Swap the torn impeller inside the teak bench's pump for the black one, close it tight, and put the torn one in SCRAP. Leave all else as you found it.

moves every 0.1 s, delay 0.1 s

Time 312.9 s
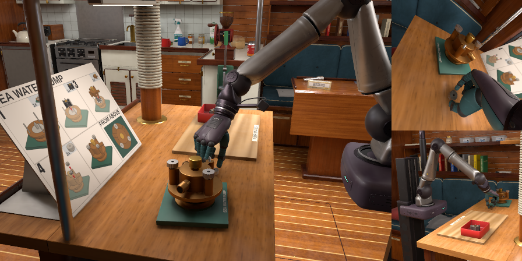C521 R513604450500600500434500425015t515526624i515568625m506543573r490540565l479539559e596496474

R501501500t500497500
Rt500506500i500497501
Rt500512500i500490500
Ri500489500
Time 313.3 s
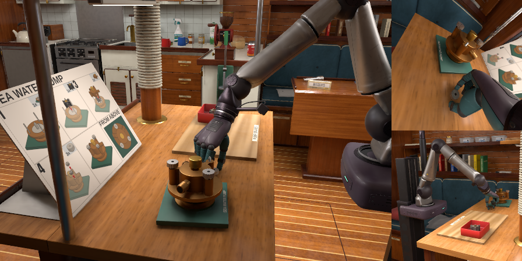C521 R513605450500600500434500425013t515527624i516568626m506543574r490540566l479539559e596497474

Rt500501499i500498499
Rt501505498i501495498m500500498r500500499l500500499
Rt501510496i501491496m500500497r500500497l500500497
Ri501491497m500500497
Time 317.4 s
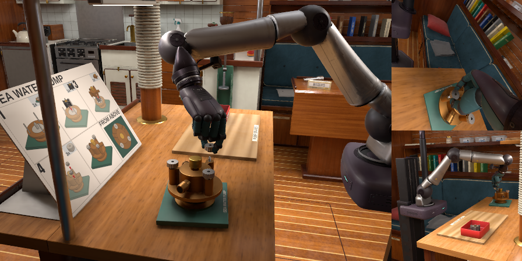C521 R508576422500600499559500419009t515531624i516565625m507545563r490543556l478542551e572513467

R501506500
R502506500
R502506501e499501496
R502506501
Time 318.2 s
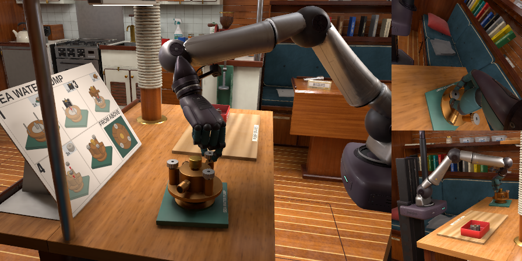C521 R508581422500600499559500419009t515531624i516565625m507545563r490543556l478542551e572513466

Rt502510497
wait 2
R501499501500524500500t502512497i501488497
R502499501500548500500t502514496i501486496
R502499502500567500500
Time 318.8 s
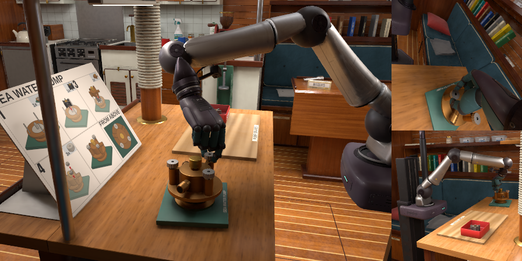C521 R507581422500600500548500412009t516531624i516564625m507545563r490543556l478542551e576509468

R503500502500572500500
R502500502500573500500t502515496
R503499502500572501500
R503499502500564501500
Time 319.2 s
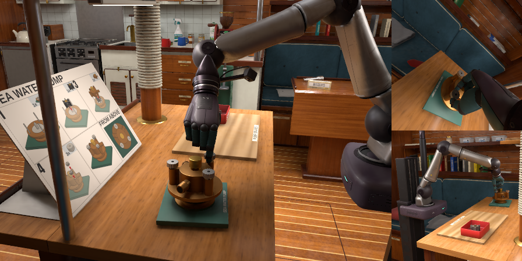C521 R508581423501600500467501406008t515531624i515564625m507545563r490543556l478542551e596496466

R503499502499555501500
R503500501500548501500
R503500501500545501500
R503500500501543501500t502512496i503484495
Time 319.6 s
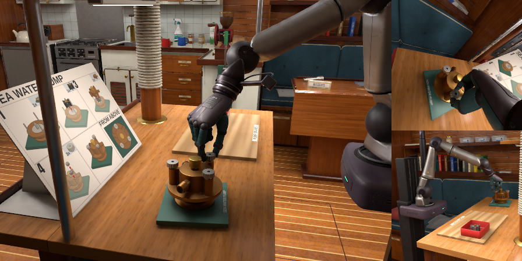C521 R508581423501600500416500446008t516533624i515566625m507545563r490543556l478542551e609491458

R502500500500542500500
R502500500500542500500e515502462
R502500500500544500500
R503499499501547500500
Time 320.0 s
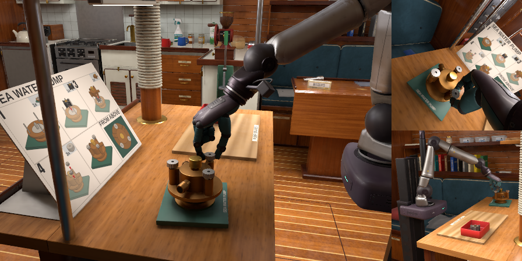C521 R509581423501600498400501500008t516533624i516566625m507545563r490543556l478542551e614491447

R502499499502551500500
R502499499502559500500
R502499499502567500500
R502499499501572500500
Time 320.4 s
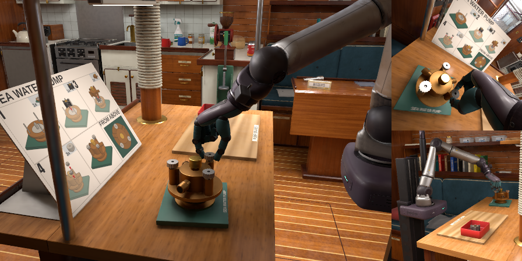C521 R509581422500600499422501562008t517532624i516565625m507545563r490543556l478542551e613497429

R501499499501573500500
R501499499501572500500t500513496
R501499499501564499500t500508498i501491498
R501499499500543499500t500502500i500499500
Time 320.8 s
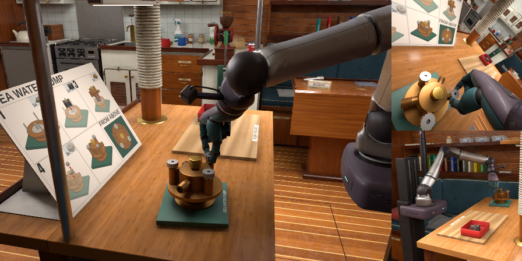C521 R508581422499600500486500599008t516532624i516565625m507545563r490543556l478542551e599513412

R502499500500513499500t501499500i500502500
R502499502499476499500t501497500i500504500
R502499503500449500500t501497500
R501497503500433500500
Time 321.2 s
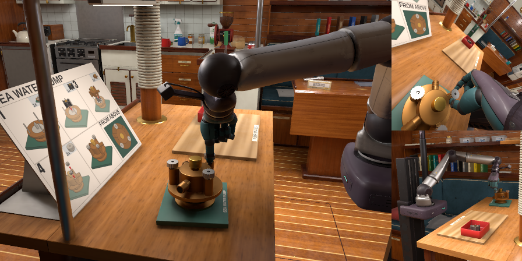C521 R508581422500600499495501600012t516529624i516568625m507545563r490543556l478542551e600511414

R501496502500428501500t500497500i500499500m500500502r500499501l500499501
R501496501500426501500
R501497500500429501500i500499500m500499504r500498502l500499501
R501497500500436501500t499498500i499501500m500499505r500497503l501498503
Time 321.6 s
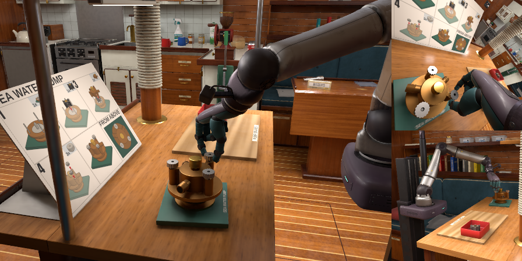C521 R508580423501600499423501564016t516526624i516568625m507544565r490542557l478541552e613496431

R501498500500443501500m500500506r500499506l501499505
R501498500500448502500m500500506r500499504
R501498501500452502500t499499500r500500503l501499503
R500498501499455502500r500500502l500499502
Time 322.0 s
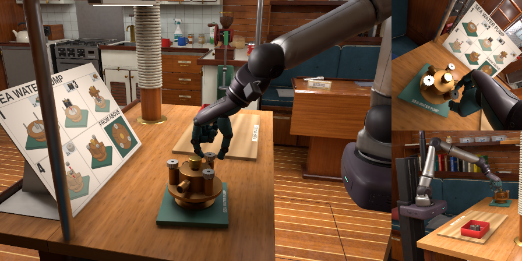C521 R509580422502600500400502501017t516524624i515569625m507544572r490540562l479540557e613491448

R500498502499456501500m499500502r500500502l500500502
R500497501499455501500r500500502
R500497501499454501500r500500502l500500501
R500497500499452501500
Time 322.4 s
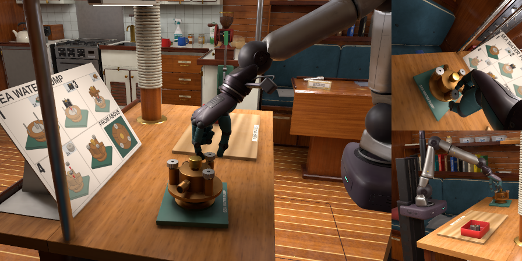C521 R508580423501600501413501451018t515524624i515570625m506543574r490540565l479539559e608492458

R500498500499445501500
R500498500499436501500e452519520
R500500500498430500500
R500501500498427500500
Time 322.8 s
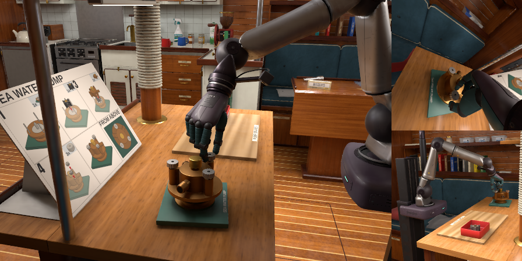C521 R508580422500600501461501408018t515524624i515570625m506543574r490540566l478539559e594497466

R501502501499427500500
R501502502499429500500t500504500i500496500
R501501502500447500500t500512500i501488500
R501499502
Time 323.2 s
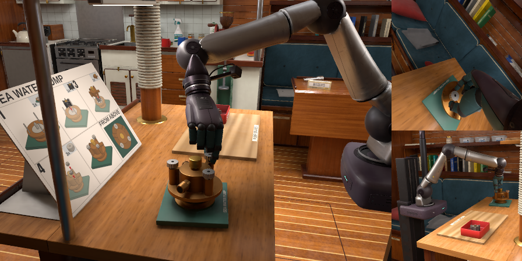C521 R508580422499600500544500410015t515526624i515568625m506543574r490540566l478539559e574510467

R501498501500509500500t500501499i500499499
R502498501500541500500t501506497i501495497m500500497r500500498l501501498e530475504
R501499501499562500500t501512495i502489495r500500497
R501498502499571500500t502513496m500500497r500500497l501501497
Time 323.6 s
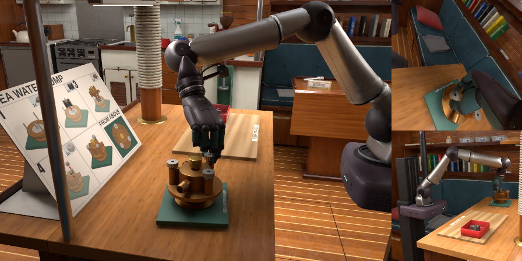C521 R508581422500600500532501405011t515528624i516564625m506544573r490540565l479539558e581505468

R501498502499573500500t502516496i501487496m500500497r500500497
R502497502500573500500t503515496m500500497r500500497l500500498
R502497502500565501500m500500497r500500497l500500498
R502497502500557501500m500500497r500500497l500500498
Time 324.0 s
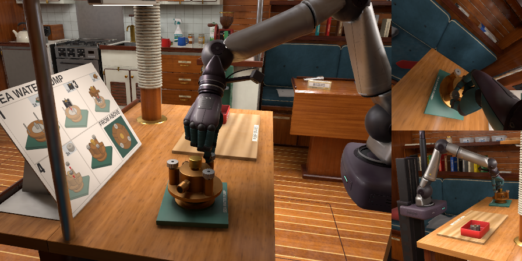C521 R508581422501600500442501419009t514530624i515564625m506544569r490540560l479540555e600494463

R502498502500550501500m500500497l500501498
R502498501500547501500m500500497r500501498l500501498
R502498501500544501500
R502498501500542501500t502512497m500501497r499501498l500501498
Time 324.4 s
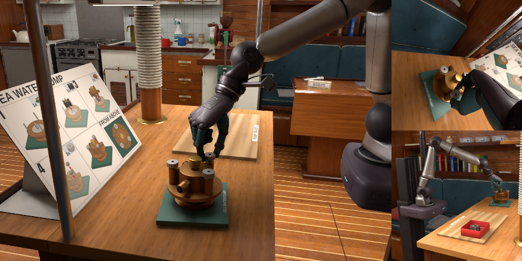C521 R508581422501600500410501457008t515531624i515565625m506544565r490541558l479541553e610491455

R502498501500542501500e516502463
R501498500501545501500
R501497500501547501500t500511497r500502499
R501497500501552500500
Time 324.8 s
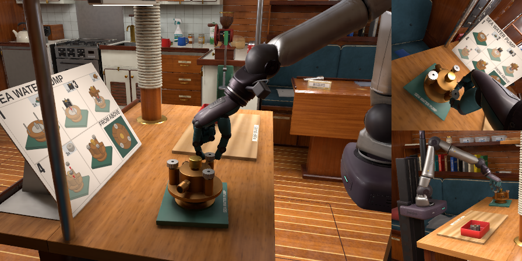C521 R508581422501600499401501514009t516531624i515565625m506545563r490542556l478542551e614492442

R501497501501559500500i503484495
R501497501502567500500
R502497501502571500500
R502497500501572500500
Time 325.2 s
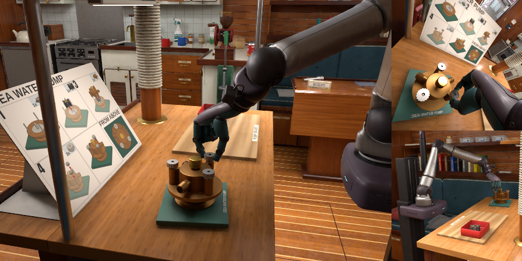C521 R508581422500600499429501570009t516530624i516564625m506545563r490543556l478542551e610501423

R502498500501572500500
R502498500501564500500t500508498i500491498
R502498500501544499500t500502500i500499500
R502498501500522499500t500498500i500502500
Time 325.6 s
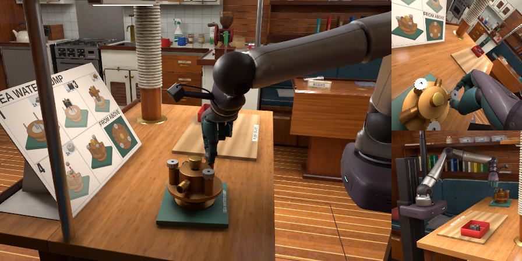C521 R508581422499600500503500600010t515530624i515564625m506545563r490543556l478542551e596516411

Rt501496500i501503500
R502499501499502500500i500503500
Rt500498500
Rt500498500m500499505r500499502l500499501
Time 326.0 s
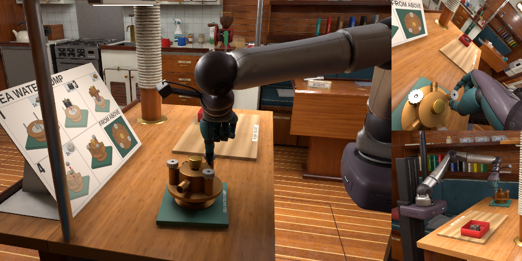C521 R509580422500600500515500599016t516526624i516568625m506545563r490543556l478542551e594517411

Rt499498500i499501500m500499506r500498506l501498505
R501499500500491500500i499501500m500500506r500499504l500499504
R501499501500469500500m500500506r500499503l500499503
R501498501500446500500i500501500m500500505r500498504l501498503
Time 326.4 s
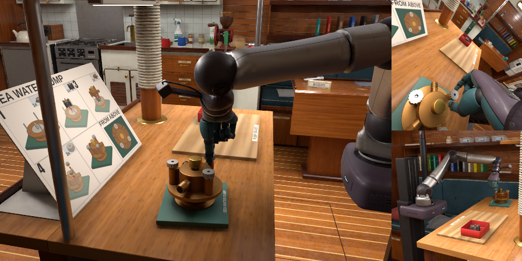C521 R508580422500600500510500600018t515524624i515569626m506544569r490541561l478540555e596515412

R502497501500432500500m500499503
R502496501500428501500m500500502l501499502
R502496501500427501500r500500502l500500501
R502496500500430501500
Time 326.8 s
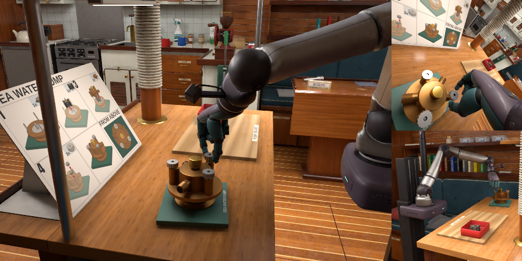C521 R508580423501600499438501578018t515524624i515570626m506543573r490539564l479538558e611499426

R501497500500436502500r500501501l500501501
R501498500500443502500r500501501
R501499501500449501500l500501501
R501498501500453501500
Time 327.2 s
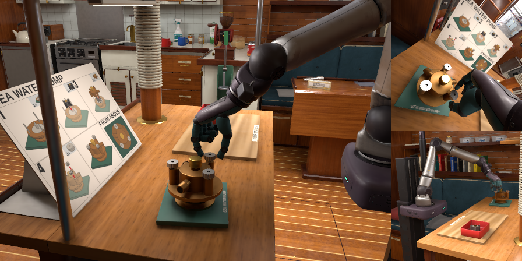C521 R508579422501600500401501515018t515524624i515570626m506543574r490540566l479539559e614492444

R500498501499455501500
R500498501499456501500
R500498502499456501500
R500498501499455501500
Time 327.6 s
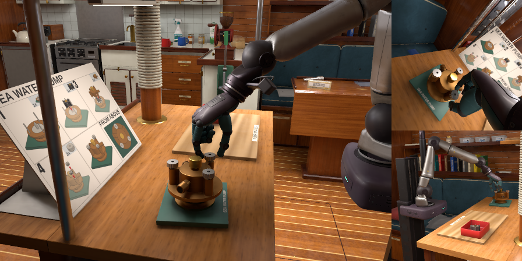C521 R508579422501600501407501463018t515524624i515570626m506543574r490540566l479539559e610491456

R500498500498452501500
R500498500498445500500e462512520
R500498500499436500500
R500499500499430500500
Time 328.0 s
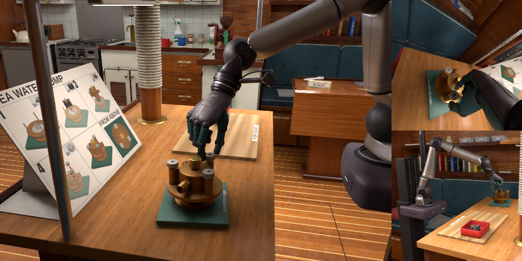C521 R508579422500600501444501417018t515524624i515570626m506543574r490540566l479539559e599495463

R501501500499427500500
R501502501499427499500
R502503502499430499500t500505500i500495500
R501503502499448499500t500512500i500488500
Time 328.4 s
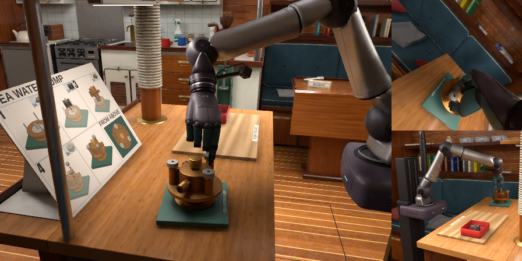C521 R508580422499600501525501403018t515524624i515570626m506543574r490540566l479539559e578507467

Rt500507500i500492500
R502500501500509499500t500504498i500497498m500500499r500500499l500500499
R502500501500540499500t501509496i502492496m500500497r500500497l500500497e530475504
R502499502500562499500t501515495i502488495l501500497
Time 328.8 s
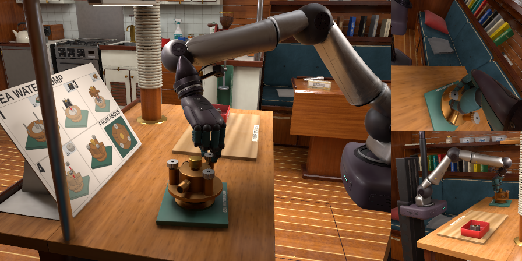C521 R508580422500600500548500412011t514527625i515564625m506543573r490540566l478539559e577508467

R502498502499571500500t503515496m500500497r500500497
R502498502499573500500t504515496i501488497m500500497r500500497l501501498
R502498502500573501500t506515496m500500497r500500497l501500498
R502498502500566501500m500500497r500500497l500500498
